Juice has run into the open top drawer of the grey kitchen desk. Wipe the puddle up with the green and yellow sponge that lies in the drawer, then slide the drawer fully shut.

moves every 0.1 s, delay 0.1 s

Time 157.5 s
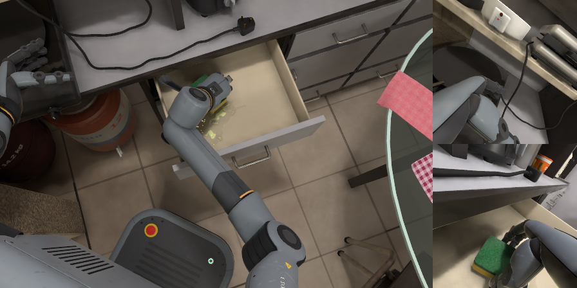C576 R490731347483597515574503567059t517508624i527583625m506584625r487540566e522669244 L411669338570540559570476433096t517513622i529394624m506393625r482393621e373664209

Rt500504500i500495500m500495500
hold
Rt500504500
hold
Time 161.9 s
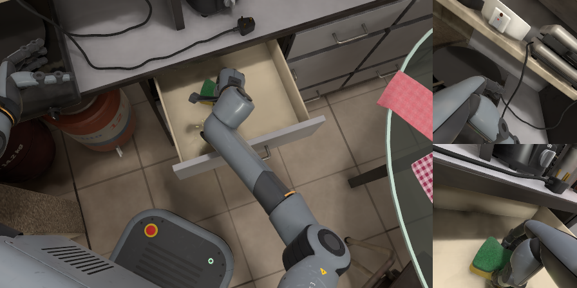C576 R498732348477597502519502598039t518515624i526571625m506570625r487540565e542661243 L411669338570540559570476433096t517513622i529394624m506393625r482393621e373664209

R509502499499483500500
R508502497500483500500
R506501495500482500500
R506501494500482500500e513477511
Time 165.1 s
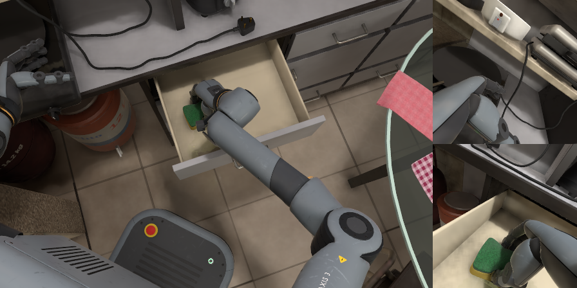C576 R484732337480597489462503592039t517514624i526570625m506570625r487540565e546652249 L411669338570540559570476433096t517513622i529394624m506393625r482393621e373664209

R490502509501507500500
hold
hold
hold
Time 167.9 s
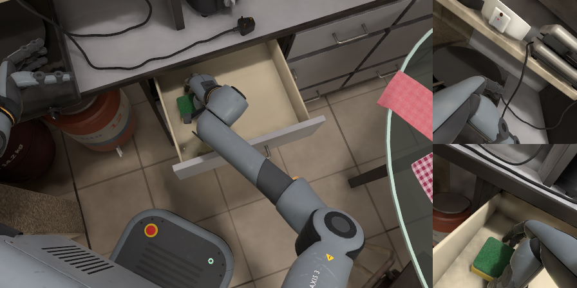C576 R481732340480597491470503595075t517500623i528592624m506592624r487540567e544655249 L411669338570540559570476433096t517513622i529394624m506393625r482393621e373664209

R505475498
R508465494
R512460488501500500500
R515459481503500500500
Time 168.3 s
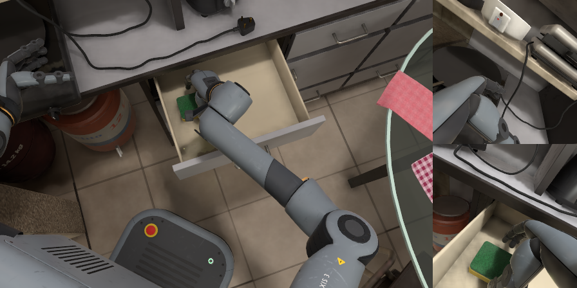C576 R484720338480598491470502595073t517502623i528591624m506591624r487540567e552650246 L411669338570540559570476433096t517513622i529394624m506393625r482393621e373664209

R518461474505500501500
R521465469507500501500e532487464
R522471465508500501500
R524480461511500501500
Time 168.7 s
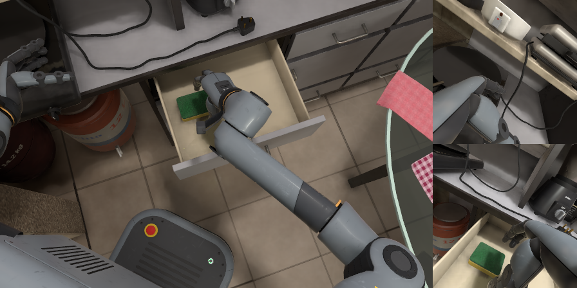C576 R492704327479598501471493595073t517502623i528591624m506591624r487540567e566645230 L411669338570540559570476433096t517513622i529394624m506393625r482393621e372663209

R527487457514501501500
R528492455515501501500
R527493455515501501500
R526494456514500501500
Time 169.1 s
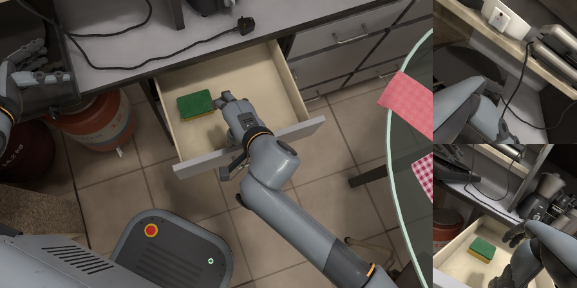C576 R504698309478595522472473592073t517502623i528591624m506591624r487540567e572645199 L411669338570540559570476432096t517513622i529394624m506393625r482393621e372663209

R526495457514500501500
R524502461515500501500
R522512465516501501500
R521526472517501501500
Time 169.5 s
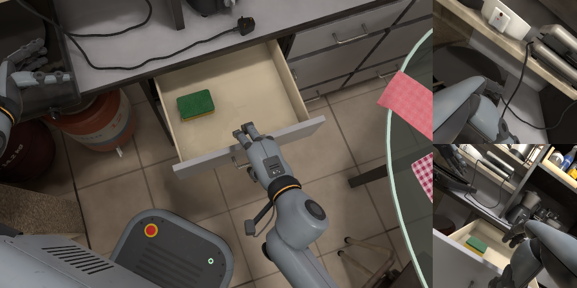C576 R515696293476587542473452584072t517502623i528591624m506591624r487540567e562646169 L411669338570540559570476433096t517513622i529394624m506393625r482393621e372663209

R520539478517501500500
R517545485516502500500
R513545491514502501500
R506538500509501501500
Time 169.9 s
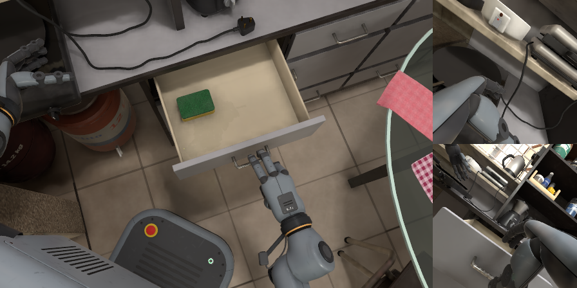C576 R523711285476574563476433570072t517502623i528591624m506591624r487540567e540661159 L411669338570540559570476433096t517513622i529394624m506393625r482393621e372663209

R499529510
R497517511
R498506505
hold
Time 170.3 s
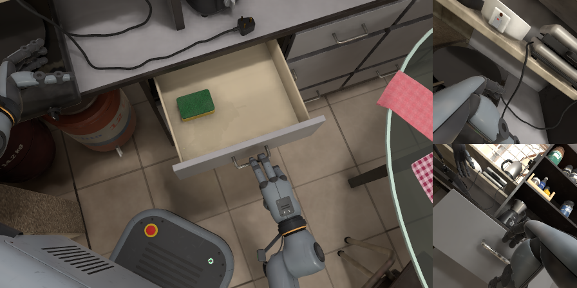C576 R523722289476570567476429566072t517502623i528591624m506591624r487540567e536667164 L411669338570540559570476433096t517513622i529394624m506393625r482393621e373663209

hold
hold
hold
R499500504
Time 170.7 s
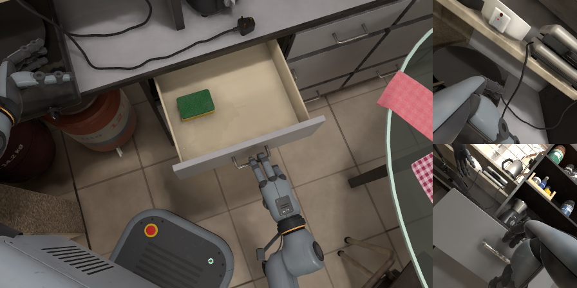C576 R523722289476571567476429566072t517502623i528591624m506591624r487540567e536667164 L411669338570540559570476433096t517513622i529394624m506393625r482393621e373664209

R497500509
R496500512
R496500513
R495500514
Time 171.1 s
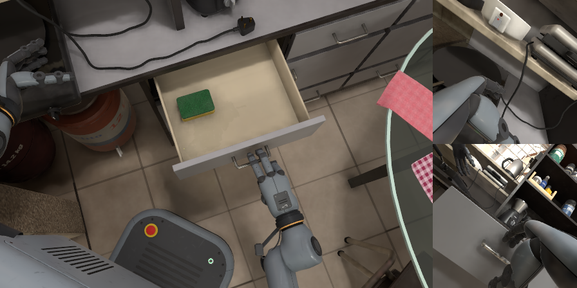C576 R522722292476571567476429566072t517502623i528591624m506591624r487540567e536669167 L411669338570540559570476433096t517513622i529394624m506393625r482393621e373664209

R495500515
R493500521
R490500528i500502500
R488500535i500503500
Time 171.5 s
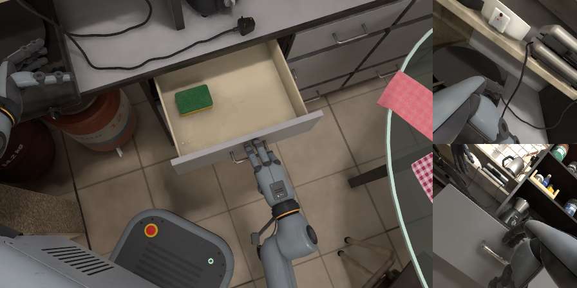C576 R519722300476570567476429566071t517502623i527589625m506590624r487540567e536672174 L411669338570540559570476433096t517513622i529394624m506393625r482393621e373664209

R486500540
R486500543
R485500544i500504500
R485499544
